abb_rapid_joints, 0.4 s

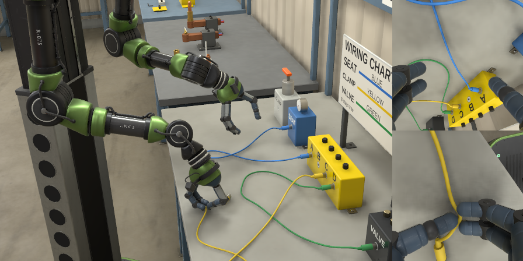R joints -20 -13 91 -25 -44 -141, 418 -130 8, 1 0 -100, -99 11 -1, 0, tips 0 -9 127, 12 8 129, -12 8 129. L joints -22 -23 113 -54 -62 -80, 438 182 133, 47 -5 -88, 53 82 24, 75, tips 0 47 146, 12 -46 147, -12 -45 147. Torso joints 827. Base. Camera 872 -1230 849, -35 82 -45, 93 37 -5
T_ROB_R: MoveAbsJ [-20.4,-12.6,91.3,-24.6,-44.1,-140.9], vmax, fine, tool0;
T_ROB_R: g_MoveTo 0.0;
T_ROB_R: Set_thumb [0.0,-8.6,127.4];
T_ROB_R: Set_index [11.5,7.8,129.4];
T_ROB_R: Set_middle [-11.5,7.8,129.4];
T_ROB_L: MoveAbsJ [-21.7,-23.0,113.2,-53.6,-61.9,-80.3], vmax, fine, tool0;
T_ROB_L: g_MoveTo 75.3;
T_ROB_L: Set_thumb [0.0,46.9,145.6];
T_ROB_L: Set_index [11.5,-45.6,146.6];
T_ROB_L: Set_middle [-11.5,-45.4,146.7];
Set_torso [827.1];
Set_base [0.0,0.0,0.0];

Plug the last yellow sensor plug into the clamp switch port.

T_ROB_R: g_MoveTo 24.8;
T_ROB_R: Set_thumb [0.0,-21.7,129.6];
T_ROB_R: Set_index [11.5,20.7,130.8];
T_ROB_R: Set_middle [-11.5,20.7,130.6];
T_ROB_L: Set_thumb [0.0,47.1,145.8];
T_ROB_L: Set_index [11.5,-45.5,146.7];
T_ROB_L: Set_middle [-11.5,-45.3,146.1];
